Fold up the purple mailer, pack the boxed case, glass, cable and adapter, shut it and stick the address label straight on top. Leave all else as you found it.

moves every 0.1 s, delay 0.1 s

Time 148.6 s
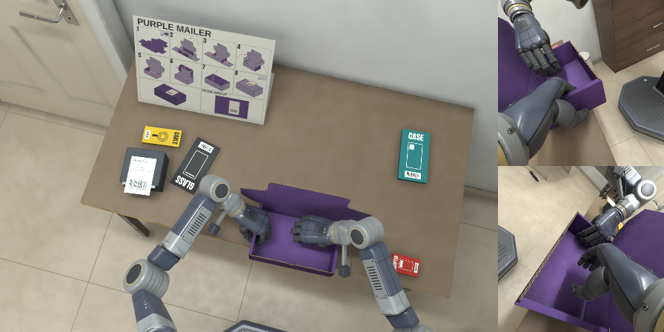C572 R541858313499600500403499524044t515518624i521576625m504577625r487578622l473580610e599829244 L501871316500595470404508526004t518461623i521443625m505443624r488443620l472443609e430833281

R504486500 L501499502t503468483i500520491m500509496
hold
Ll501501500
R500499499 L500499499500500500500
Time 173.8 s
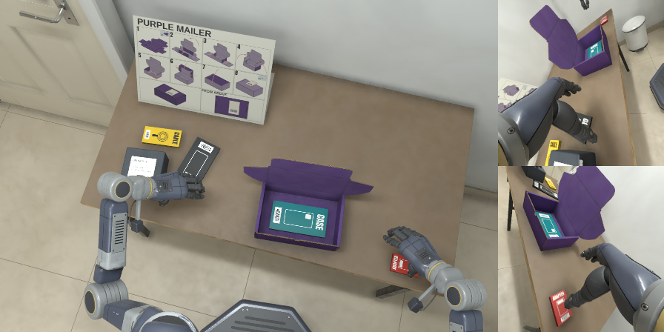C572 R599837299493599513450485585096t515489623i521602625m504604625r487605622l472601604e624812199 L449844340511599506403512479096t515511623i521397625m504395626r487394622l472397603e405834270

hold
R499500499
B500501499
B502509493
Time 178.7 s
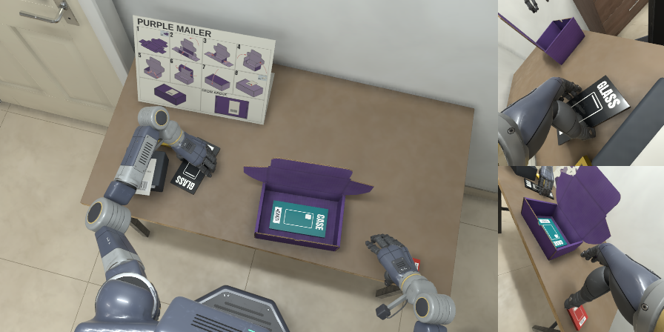C572 R583837295495599513463486592096t515489623i521602625m504604625r487605622l472601604e591812192 L454872374501600499412502548086t515502624i521397625m504405625r487406622l472407608e404825321

Lt500496501m500501501l500499500
Lt500485501i499506501m500503500l500493498
Lt501473500i499512503m500506500r500503500
Lt501465498i499515503m500508500r499504500
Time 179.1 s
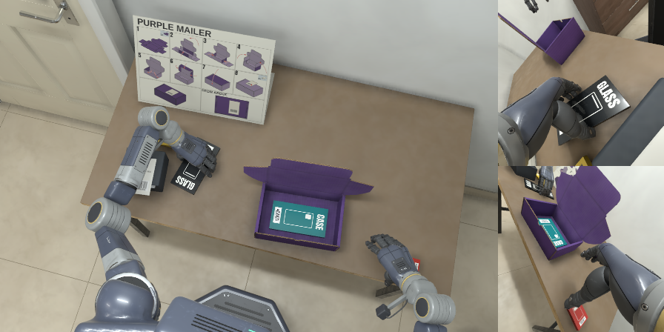C572 R583837295495599513463486592096t515489623i521602625m504604625r487605622l472601604e591812192 L454872374501600499412502548084t515501624i521400626m504406625r488406622l472406608e404825321

Lm500509500
Li500510502m500512500r500505500l500501500
Lr500506501
hold
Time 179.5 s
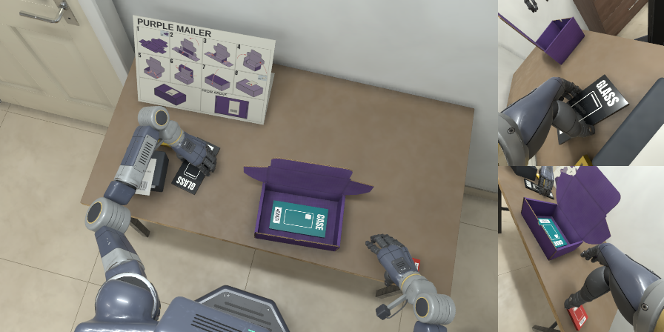C572 R583837295495599513463486592096t515489623i521602625m504604625r487605622l472601604e591812192 L454872374501600500412501548078t516497624i520404627m504405625r487406621l472406607e404825321

Lt500469497
L500500499
L500490499
L501478498500499500500
L502469496501493500500
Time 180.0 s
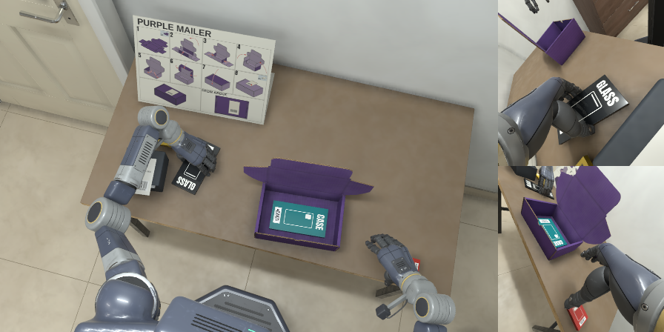C572 R583837295495599513463486592096t515489623i521602625m504604625r487605622l472601604e591812192 L454871374502600499412502548078t516497624i520404627m504405626r487408622l472406607e404824321

L504468493502486501500t502473495i500511500m500512499r500503499l500503501
L507471488502483501500t502485496i500513497m500511499l500510502e485504488
L510476484501484500500t499507503i501485497m500502501
L508487489500490500500t499509504i501486497m500504500r500505500l500508501
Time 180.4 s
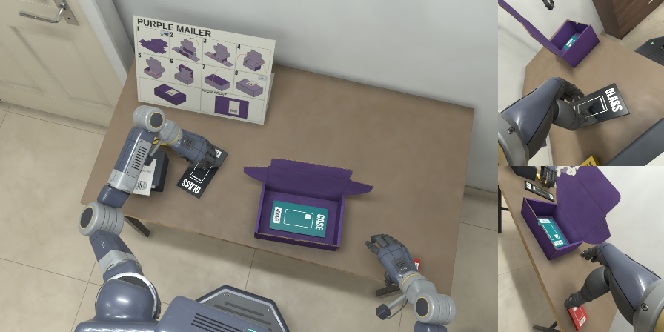C572 R583837295495599513463486592096t515489623i521602625m504604625r487605622l472601604e591812191 L457857372500600502405500531026t516461620i520420628m504421625r487414622l472410608e399825318

L503496496i500492498m500504501r500505500l500506500
L500500499t500502501i500499499m500505500r500505500l500505500
L499500499500500500500t500499500i500503499m500505500r500505500l500505500
L499499499t500498500i500504500m500505500r500505500l500506500
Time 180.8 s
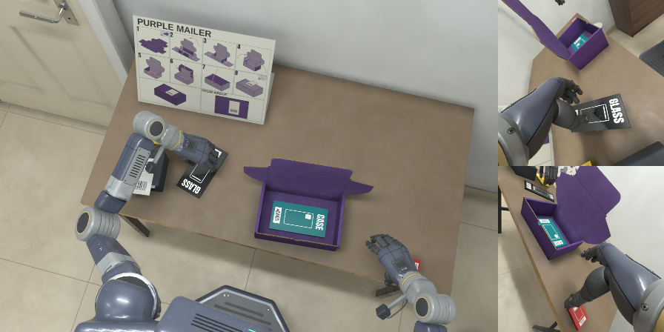C572 R583837295495599513463486592096t515489623i521602625m504604625r487605622l472601604e591812192 L459854369500600502403499523038t515470624i521409626m504427625r488419621l472420609e397826316

Li500504500m500505500r500505500l500505500
Li500506500m500505500r500505500l500505500
Lt500499500i500505500m500505500r500505500l500505500
Li500505500m500505500r500505500l501505500
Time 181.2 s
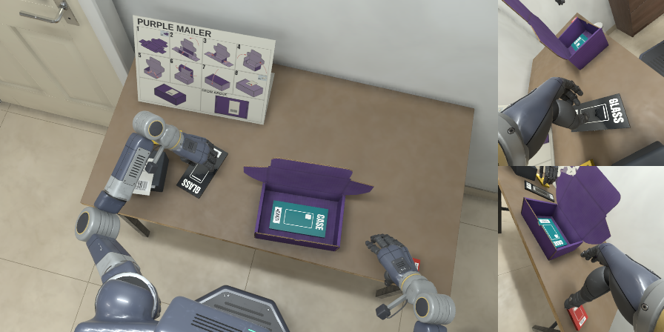C572 R583837295495599513463486592096t515489623i521602625m504604625r487605622l472601604e591812191 L459854369500600502403499522031t515468624i521413625m504432625r488425621l472426609e397826315

Lt500503500i500505500m500505500r500505500l501505500
Li500505500m500505500r500505500l500505500
Li500505500m500505500r500505500l500505500
Lt500502500i500505500m500505500r500505500l500505500
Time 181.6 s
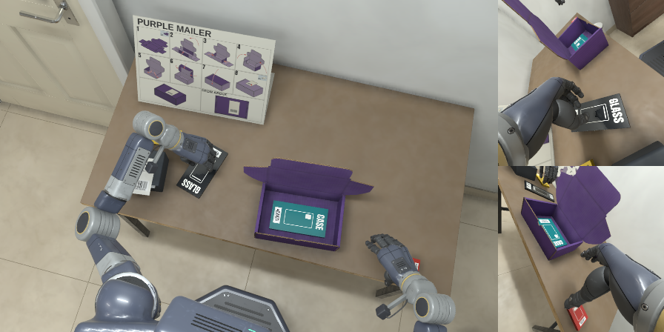C572 R583837295495599513463486592096t515489623i521602625m504604625r487605622l472601604e591812191 L459854369500600502403499522026t515470624i521420625m504438625r488431621l473433609e397826316

Li500505500m500506500r500505500l500505500
Li500505500m500506500r500505500l500505500
Lt500501500i500505500m500506500r500505500l500505500
Li500505500r500505500l500505500
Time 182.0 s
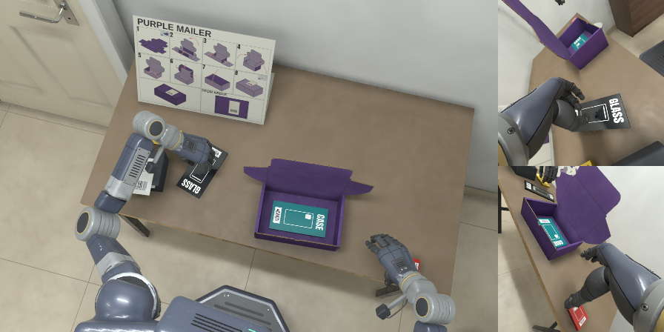C572 R583837295495599513463486592096t515489623i521602625m504604625r487605622l472601604e591812191 L459854369500600502403499522022t515472624i521426625m504445626r488437621l472439609e397826316

Li500505500r500505500l500505500
Li500505500r500505500l500505500
Li500505500r500505500
Li500505500r500505500
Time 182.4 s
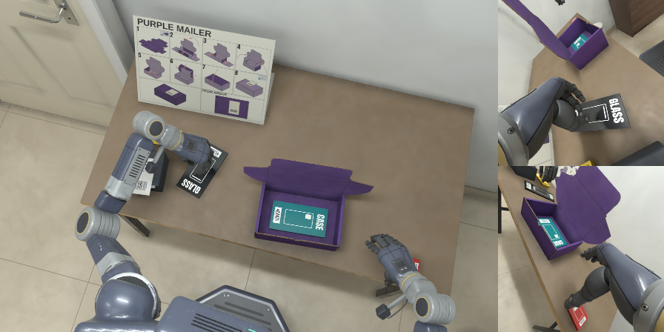C572 R583837295495599513463486592096t515489623i521602625m504604625r487605622l472601604e591812191 L459854369500600502403499523017t515472624i521432625m504449626r488443622l472445609e397826315

Li500505500r500504500
Li500505500r500503500
Li500505500
Li500506500
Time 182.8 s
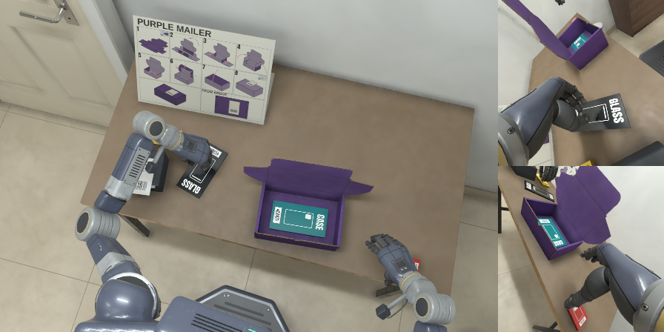C572 R583837295495599513463486592096t515489623i521602625m504604625r487605622l472601604e591812191 L459854369500600502403499523014t515473624i521438626m504449626r487448622l472447609e397826315

Li500506500
Li500506500
Li500506500
Lt500490498i500504498m500502498
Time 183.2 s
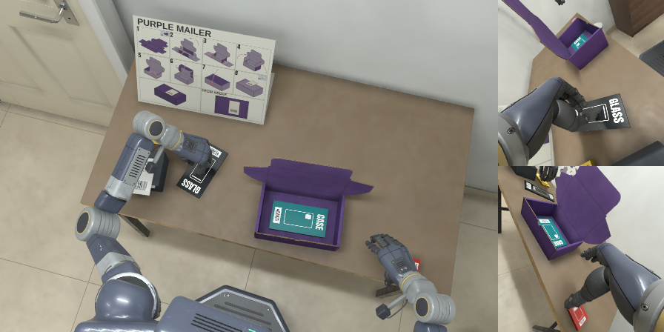C572 R583837295495599513463486592096t515489623i521602625m504604625r487605622l472601604e591812191 L459854369500600502403499523011t515473624i521445626m504449626r488449622l472447609e397826315

Lt502479494i499509495m500505497
L500500499t500495500i500497500m500493500r500493500l500496500
L500504500500505500500t500511502i500486502m500485501r500480501l499485500
L501508502499510499500t499522503i501474502m500474502r500478501l499480501
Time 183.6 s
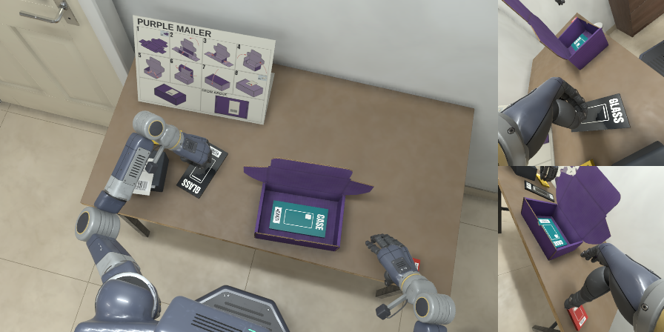C572 R583837295495599513463486592096t515489623i521602625m504604625r487605622l472601604e591812191 L459854369500600502403499522000t516461622i520450624m504451624r487448622l472446609e397826315

L501510503499512499500t500526501i500472501m500475501r500478500l501476501
L500511503499513499500t500527500i500469500m500475501r500478500l501475499
L500511503499513499500t500528500i500471500m500476501r500473499l498474494
L501510503499513499500t500521499i500477498m500476500r500478500l501483494
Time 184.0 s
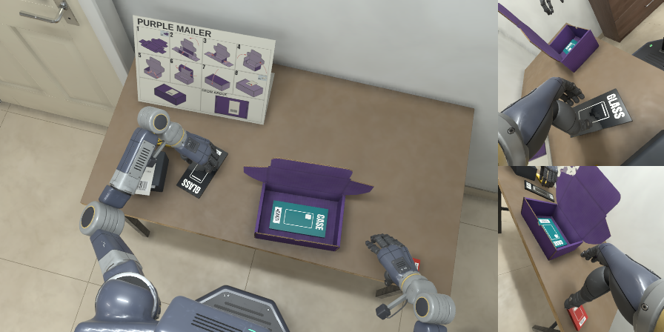C572 R583837295495599513463486592096t515489623i521602625m504604625r487605622l472601604e591812191 L459859370501600500408501539055t515489625i521418626m504420626r487420622l472418611e401825319

L501506501500509500500t500513499m500482499r500486499l501488494
Lr500492499l502495498
hold
hold
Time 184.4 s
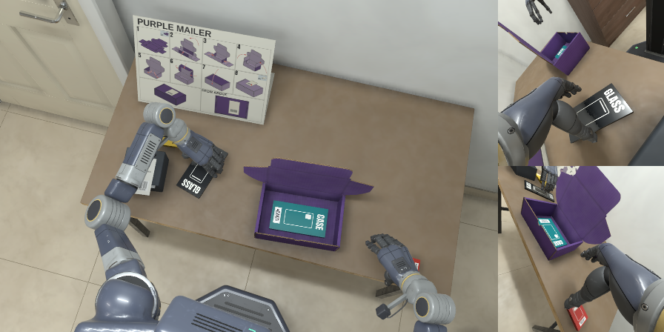C572 R583837295495599513463486592096t515489623i521602625m504604625r487605622l472601604e591812191 L460862371502600499414502551096t515510624i521398626m504396626r487397622l472399604e404823322

L499515500500500500500l500498499
L499529500
L500527499
L500517499
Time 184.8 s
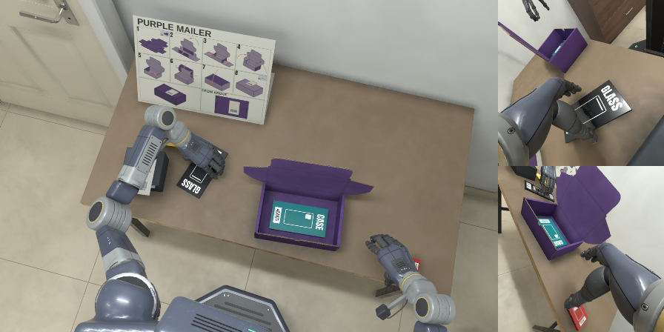C572 R583837295495599513463486592096t515489623i521602625m504604625r487605622l472601604e591812191 L460868371502600499414502551096t515511623i521398626m504395625r487395621l472397603e405825321

L500508498
L500502499
hold
hold
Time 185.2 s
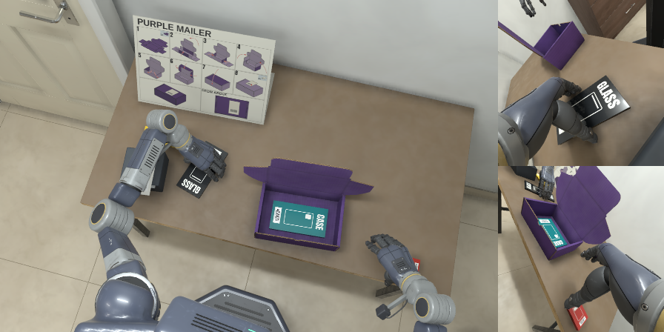C572 R583837295495599513463486592096t515489623i521602625m504604625r487605622l472601604e591812191 L460872371502600499414502551096t515511623i521398626m504395625r487395621l472396603e406827320

Lt500493501i500501500m500504500r500505500l500503502
Lt500492501i500502500m500505500
Lr500505500l500503502
L499501499t500493501m500506501r500505500l500503502
Lt500493500m500506500r500506500l500503502
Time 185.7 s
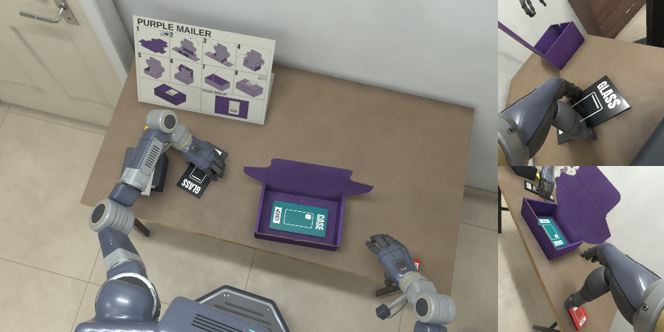C572 R583837295495599513463486592096t515489623i521602625m504604625r487605622l472601604e591812192 L460872371502600499414502551091t515507624i520403627m504398625r487400621l472399604e406827320

Lr500505500l500504502
Lt500493500i501492498m500505500r500506500
Lt500492501m500506501r500506500l500505502
Lt500497500r500501500
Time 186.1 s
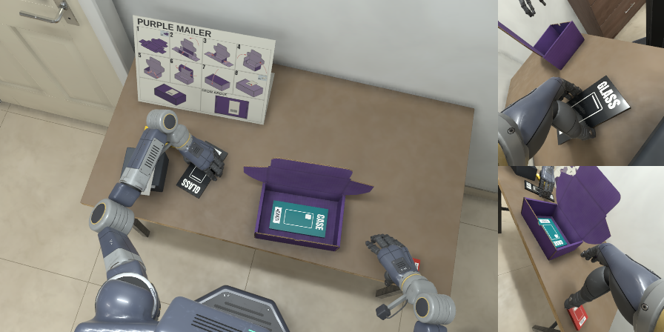C572 R583837295495599513463486592096t515489623i521602625m504604625r487605622l472601604e591812192 L460872371501600499414501551085t515502624i521403627m504403625r487406621l472404607e406827320

hold
Lm500505500l500507501
Lt500498501l500508501
Lt500492501i500502501m500501500r500499500l500497499
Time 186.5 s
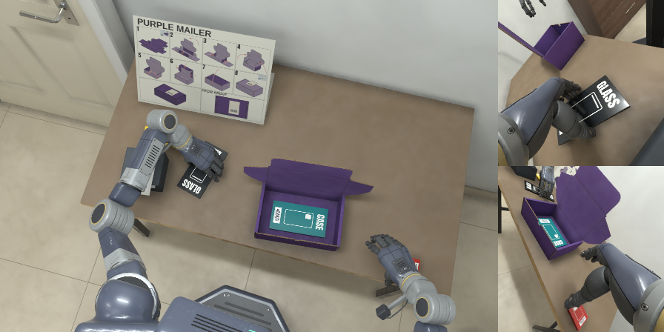C572 R583837295495599513463486592096t515489623i521602625m504604625r487605622l472601604e591812192 L460872371502600499414502551087t515502624i521396625m504405625r487406621l472409608e406827320

Lt500480501i499508502m500503500l500491498
Lt501469499i499514503m500506500r500500501
Lt501466498i499514503m500509500r500503501
Lm500512500r501506501
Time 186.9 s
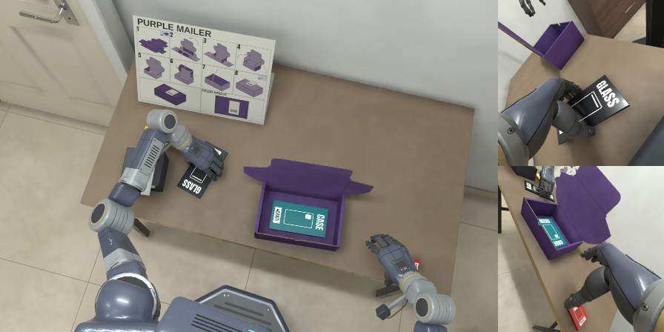C572 R583837295495599513463486592096t515489623i521602625m504604625r487605622l472601604e591812192 L460872371501600500414501551080t515498624i521403627m504404625r487405621l472405607e406826320

Li500511502l500501500
hold
hold
L500499499e499497502
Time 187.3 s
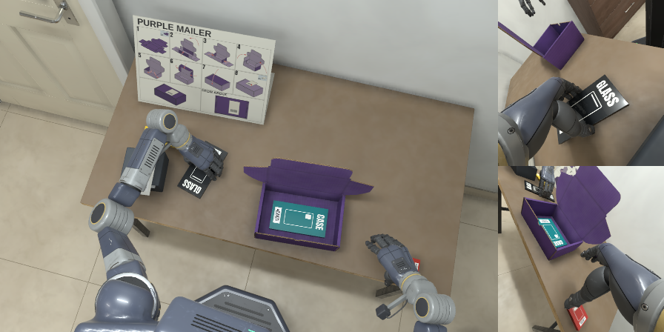C572 R583837295495599513463486592096t515489623i521602625m504604625r487605622l472601604e591812192 L460872371501600500414501551078t515497625i521404627m504405625r488406622l472406607e406826320

L500493499e498495502
L500482499e497493503
L500474498
L499481499
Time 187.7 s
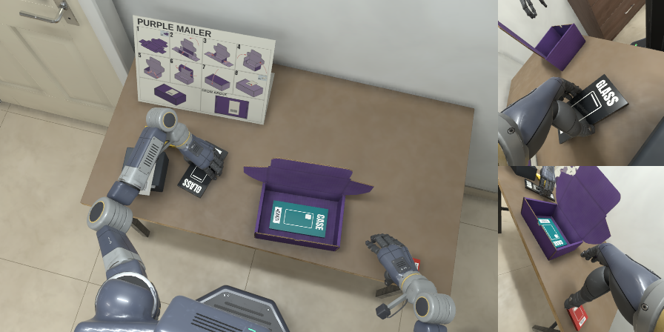C572 R583837295495599513463486592096t515489623i521602625m504604625r487605622l472601604e591811191 L460869371501600499414502551078t515496625i521403627m503404626r488406622l472406607e405825321

hold
L499499499
hold
L499498499m501513499r499504500
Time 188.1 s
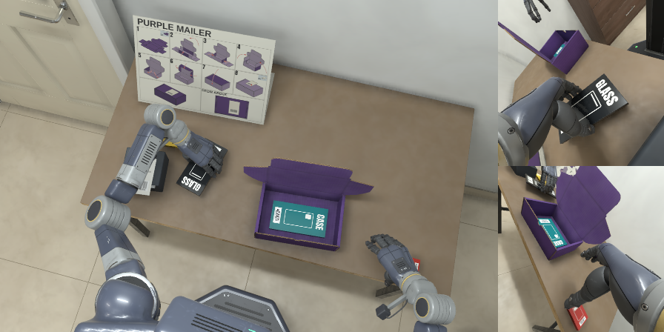C572 R583837295495599513463486592096t515489623i521602625m504604625r487605622l472601604e591811191 L460864371502600499414502551078t515496625i521403627m503404626r488407622l472406607e404823322

L500487499
L500475498500499499500
L503464494501493498500i500512502r500498500
L507458489501486496500
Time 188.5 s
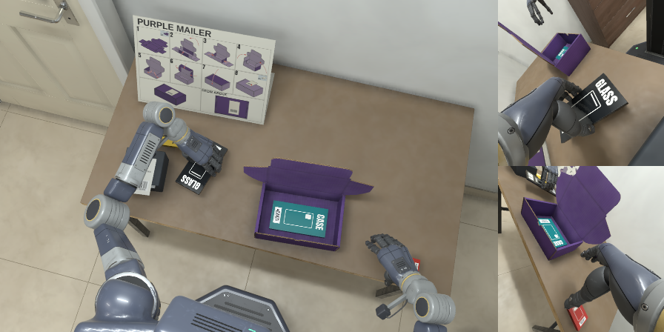C572 R583837295495599513463486592096t515489623i521602625m504604625r487605622l472601604e591811191 L460858371502600499414502551078t515496625i521403627m504404626r487410622l472406607e403822322

L511456483501483495500e486503491
L514456479501483496500r500501500e487501492
L517457475501483497500t500472497r500503500e491501494
L519459473500482498500e495501496
